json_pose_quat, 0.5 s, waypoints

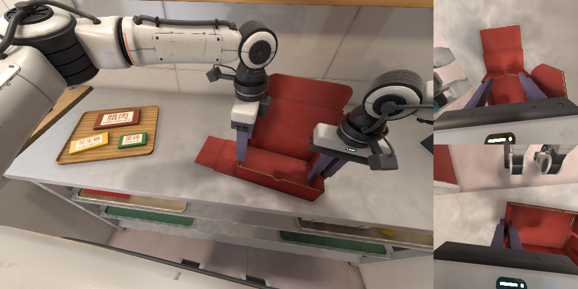R 415 -209 33, 0 -1 -100, 15 99 -1, 9. L 456 -3 76, 0 -6 -100, 99 -13 1, 76. Base. Head 12 50. Camera 144 15 437, 63 13 -76, 20 -98 0
{"right": {"position": [0.415, -0.209, 0.033], "rotation": [0.000, -0.077, -0.997, 0.003], "gripper": 0.009}, "left": {"position": [0.456, -0.003, 0.076], "rotation": [0.023, 0.751, 0.660, -0.022], "gripper": 0.076}, "base": [0.000, 0.000, 0.000], "head": [0.201, 0.873]}

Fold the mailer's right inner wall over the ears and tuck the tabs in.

{"right": {"position": [0.417, -0.207, 0.023], "rotation": [-0.001, -0.077, -0.997, -0.001]}, "left": {"position": [0.454, -0.001, 0.061], "rotation": [0.018, 0.751, 0.659, -0.020], "gripper": 0.077}, "head": [0.195, 0.868]}
